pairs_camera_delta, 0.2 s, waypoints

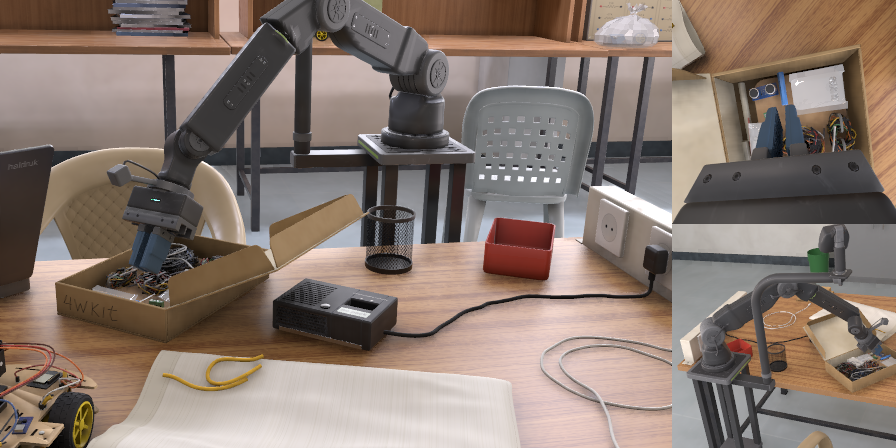R -275 55 1190, -27 93 -25, -90 -16 40, 8. Camera 1249, 3 -95 -31

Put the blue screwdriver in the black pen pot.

position x=-5 y=+23 z=-2 rotation rx=-0.1 ry=-0.1 rz=+0.0 grip=+1
